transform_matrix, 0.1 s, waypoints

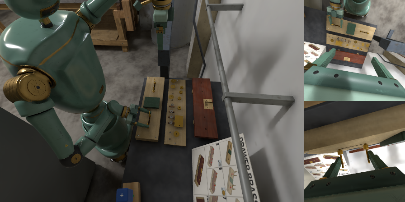R 445 -123 71, 90 -1 -43, 1 100 0, 80. L 510 60 465, 0 0 -100, 0 100 0, 110. Base. Camera 562 -503 811, -12 56 -82, 99 13 -6
right matrix: -0.426 0.005 0.905 0.445 -0.002 1.000 -0.007 -0.123 -0.905 -0.004 -0.426 0.071; gripper: 0.080
left matrix: -1.000 0.000 0.001 0.510 0.000 1.000 0.000 0.060 -0.001 0.000 -1.000 0.465; gripper: 0.110
base: 0.000 0.000 0.000

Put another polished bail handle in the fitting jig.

right matrix: -0.421 0.004 0.907 0.445 0.005 1.000 -0.002 -0.123 -0.907 0.004 -0.421 0.068; gripper: 0.096
left matrix: -1.000 -0.001 -0.001 0.509 -0.001 1.000 0.000 0.060 0.001 0.000 -1.000 0.466
